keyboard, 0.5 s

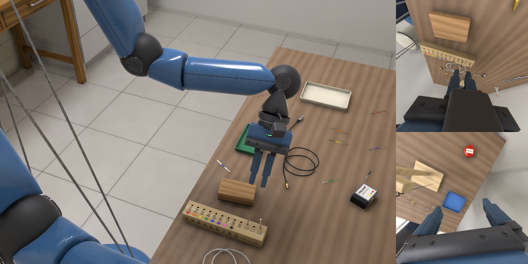R 40 618 158, 8 100 -5, 23 -6 -97, 94. L 138 694 648, -21 85 -48, 95 6 -30, 15. Camera 815, 0 65 76, 100 0 0

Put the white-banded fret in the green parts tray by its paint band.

L> a3 f26 s20 k4 e5 l2
